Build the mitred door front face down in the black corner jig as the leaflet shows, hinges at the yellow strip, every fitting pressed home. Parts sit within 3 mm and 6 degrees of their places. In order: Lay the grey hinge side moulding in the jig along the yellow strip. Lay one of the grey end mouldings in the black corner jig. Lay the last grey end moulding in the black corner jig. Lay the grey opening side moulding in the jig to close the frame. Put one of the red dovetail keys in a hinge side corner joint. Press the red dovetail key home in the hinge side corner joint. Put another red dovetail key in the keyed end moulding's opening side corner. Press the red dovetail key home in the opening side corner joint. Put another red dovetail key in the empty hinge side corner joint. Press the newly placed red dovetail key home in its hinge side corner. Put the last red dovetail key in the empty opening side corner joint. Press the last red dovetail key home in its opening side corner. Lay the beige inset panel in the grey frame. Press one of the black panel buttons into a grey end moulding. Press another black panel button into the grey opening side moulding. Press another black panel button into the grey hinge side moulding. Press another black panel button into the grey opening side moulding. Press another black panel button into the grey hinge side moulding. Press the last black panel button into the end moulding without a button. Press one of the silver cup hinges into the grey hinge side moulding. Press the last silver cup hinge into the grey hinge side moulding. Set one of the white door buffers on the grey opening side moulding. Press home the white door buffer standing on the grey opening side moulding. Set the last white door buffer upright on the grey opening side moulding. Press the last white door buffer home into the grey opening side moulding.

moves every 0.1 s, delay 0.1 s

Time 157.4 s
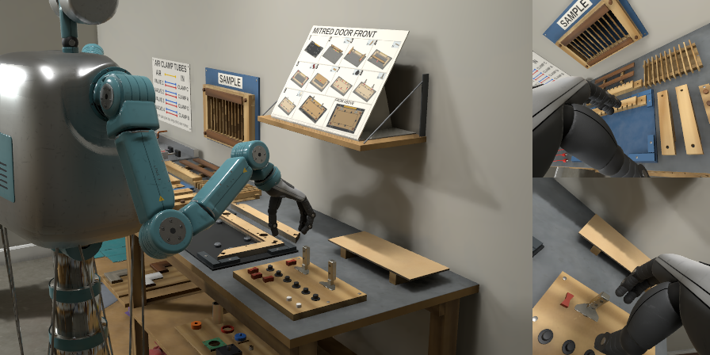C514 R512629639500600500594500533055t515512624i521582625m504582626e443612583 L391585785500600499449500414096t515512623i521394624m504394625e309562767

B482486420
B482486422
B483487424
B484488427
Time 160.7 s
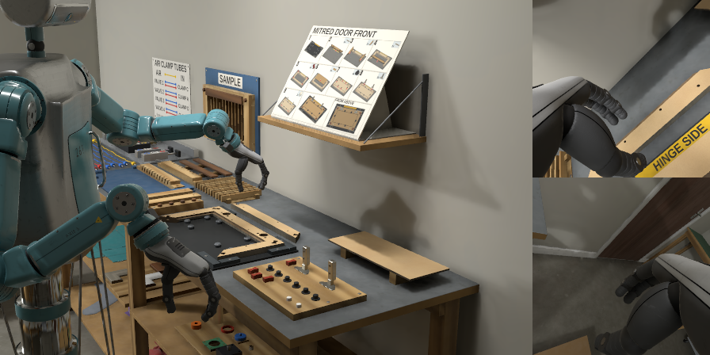C514 R463629535500600500595500468055t515512624i521582625m504582626e375612533 L489633746499600500411499453056t515487624i521417626m504416625e396587747

L523535515
L515528510501498499500
L509522506
L504513503
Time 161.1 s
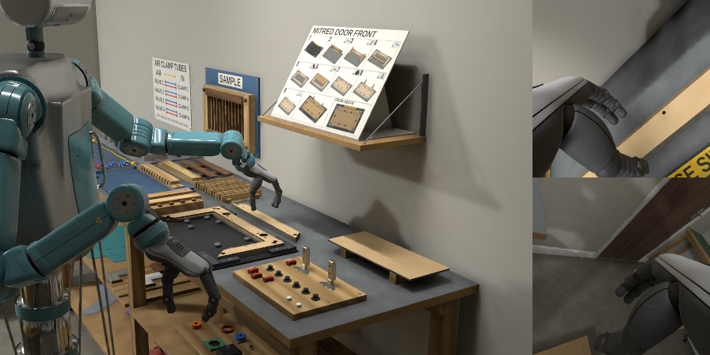C514 R463629535500600500595500468055t515512624i521582625m504582626e375612533 L499648753499600499413499451060t515491624i521415626m504415626e405591739

hold
hold
hold
L501512501500500499500t500494500i500505500m500505500
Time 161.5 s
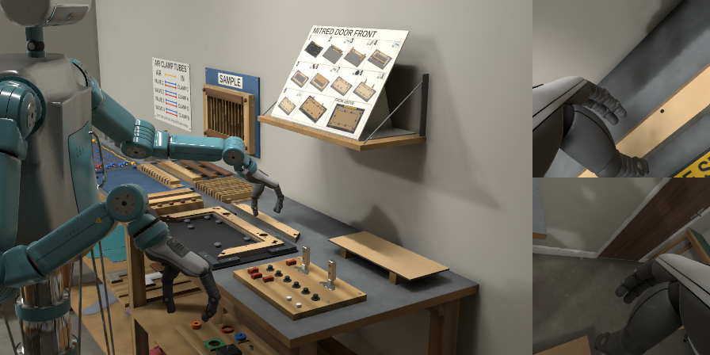C514 R463629535500600500595500468055t515512624i521582625m504582626e375612533 L500651754500600500413500450060t515491624i521415626m504415626e407592737

L501523501
L500520500500500499500m500506500
Lt500496500i500505500m500506500
Lt500496500i500505500m500506499
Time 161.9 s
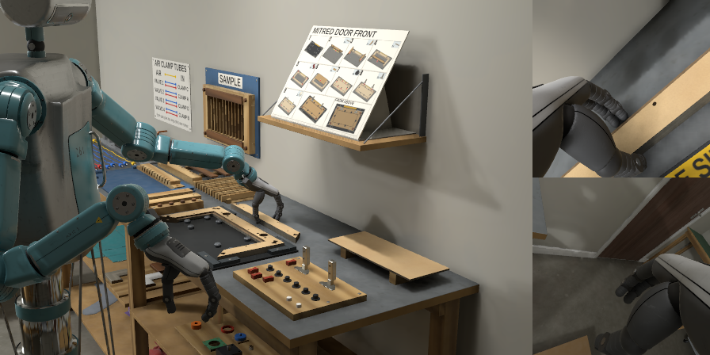C514 R463629535500600500595500468055t515512624i521582625m504582626e375612533 L500658754501600500413501450050t515485624i521420626m504420626e408594735

Li500505500m500506499
Lt500496500i500505500m500506500
Lt500501500i500506500m499500500
Lt500497500i500503500m500501500
Lt501487498i500507498m500503498
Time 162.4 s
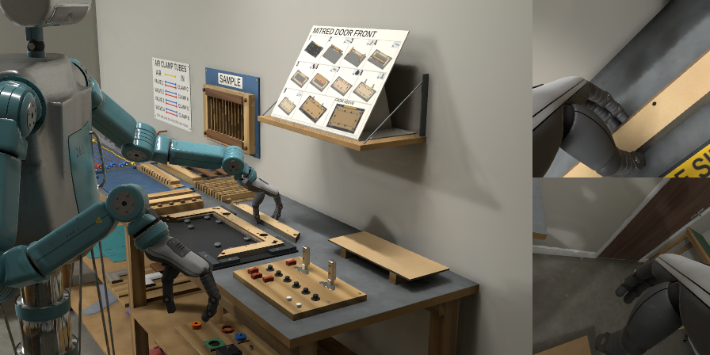C514 R463629535500600500595500468055t515512624i521582625m504582626e375612533 L500658754501600500413501450043t515484625i521426626m504426626e407594735

Lt502477495i500512497m501507498
Lt502475494i499514496m500507498
Lt502475494i499515496m500509498
L500494500i499516496
L500485500
L497476498
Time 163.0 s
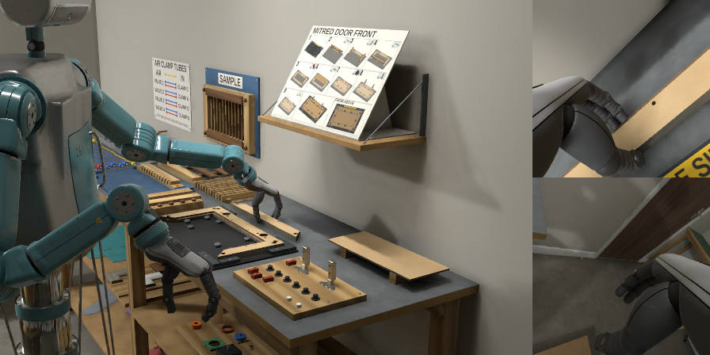C514 R463629535500600500595500468055t515512624i521582625m504582626e375612533 L500656754501600500413501450039t515481624i521427625m504427625e407594735

L489472492
L479473485
L469477478e469496519
L463483473e467495518
